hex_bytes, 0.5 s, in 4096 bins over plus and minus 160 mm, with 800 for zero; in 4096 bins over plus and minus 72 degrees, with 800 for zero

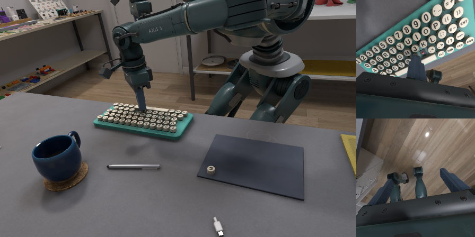R -157 199 984, 0 100 0, -41 0 91, 110. L -146 338 645, 0 100 0, -41 0 91, 0. Base. Camera 385, -5 52 85, 99 10 0

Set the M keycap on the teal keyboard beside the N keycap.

8008008008008008000007D77327B080080080ECA7800800800
